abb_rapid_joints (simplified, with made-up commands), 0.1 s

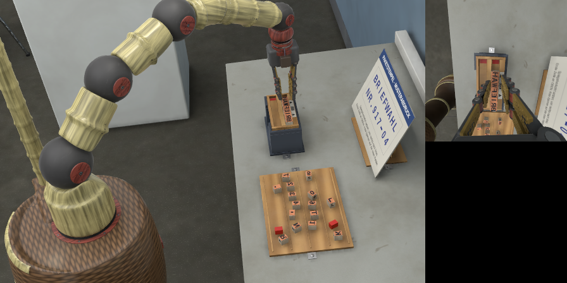R joints -19 49 16 55 0 59 126, 764 256 149, 1 0 -100, 96 -29 1, 26. Torso joints 279. Camera 6 -1232 1385, 24 73 -64, 90 -41 -13
MoveAbsJ [-19.2,48.9,16.2,55.2,-0.3,59.0,126.4], v10, fine, tool0;
g_MoveTo 26.1;
Set_torso [278.5];

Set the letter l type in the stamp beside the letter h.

MoveAbsJ [-15.7,44.5,18.1,59.8,0.3,57.3,109.9], v300, fine, tool0;
